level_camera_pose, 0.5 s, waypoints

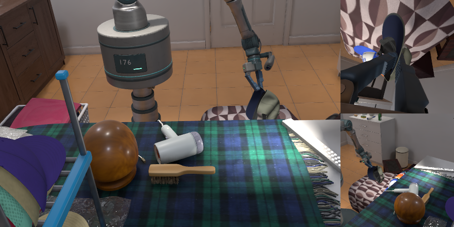R 384 847 1539, 12 83 -54, 97 2 24, 2. Camera 1446, -4 52 85, 100 8 0
R596712635512583446597502524002

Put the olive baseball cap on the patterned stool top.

R596731636513583446597501525000
